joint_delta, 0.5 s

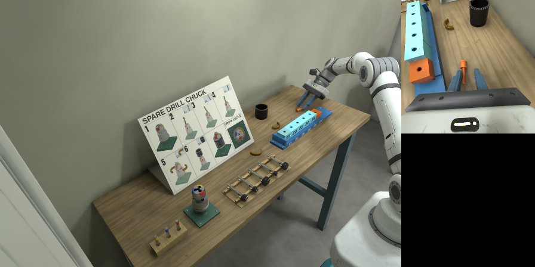R joints 40 56 61 40 87 -127, 633 -300 918, 18 68 -71, 97 -25 0, 29. Torso joints 456. Base. Camera 2 753 1690, 65 -45 -61, -63 -77 -9

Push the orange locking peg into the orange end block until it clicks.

R467446547405414543500
